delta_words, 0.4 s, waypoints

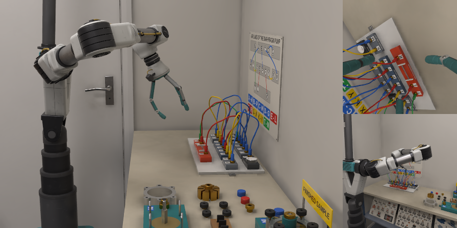R 24 359 1745, 45 89 4, -54 24 81, 108, tips 0 -60 200, 52 30 199, -53 30 199. Base. Camera 583, 0 21 98, 100 0 0

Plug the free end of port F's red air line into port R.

R left 7 up 59 near 9 tipaway 2 cw 4 tipright 8 open 1t500499499i501500501m500500499 B500500500
